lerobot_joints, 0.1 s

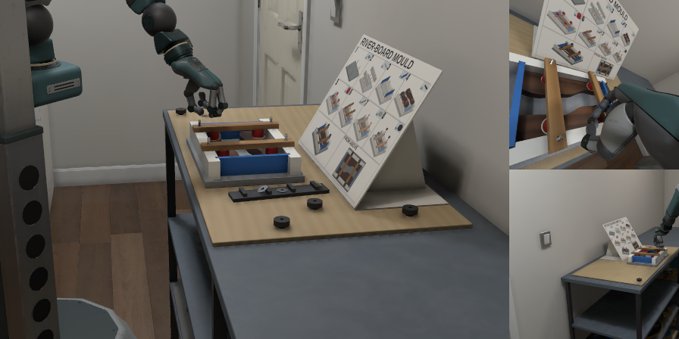R joints 92 24 116 3 0, 56 -545 978, 0 -1 -100, -3 -100 1, 7, tips 17 31 107, 18 61 108, 6 45 65. Torso joints 655. Base. Camera -1198 -1437 1405, 80 49 -34, 52 -85 2
{"j1.pos": 92.0, "j2.pos": 24.1, "j3.pos": 115.9, "j4.pos": 2.7, "j5.pos": -0.1, "grip.pos": 7, "thumb_x.pos": 17.3, "thumb_y.pos": 31.2, "thumb_z.pos": 106.9, "index_x.pos": 18.3, "index_y.pos": 61.1, "index_z.pos": 108.5, "middle_x.pos": 6.3, "middle_y.pos": 44.9, "middle_z.pos": 64.7, "t1.pos": 654.6, "forward.pos": 0.0, "left.pos": 0.0, "turn_left.pos": 0.0}

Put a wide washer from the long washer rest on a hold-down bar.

{"j1.pos": 89.7, "j2.pos": 21.2, "j3.pos": 121.9, "j4.pos": 0.0, "j5.pos": -0.1, "grip.pos": 0, "thumb_x.pos": 17.4, "thumb_y.pos": 34.4, "thumb_z.pos": 105.3, "index_x.pos": 19.0, "index_y.pos": 56.4, "index_z.pos": 106.5, "middle_x.pos": 6.3, "middle_y.pos": 44.9, "middle_z.pos": 64.5, "t1.pos": 654.5, "forward.pos": -0.1, "left.pos": 0.0, "turn_left.pos": 0.0}
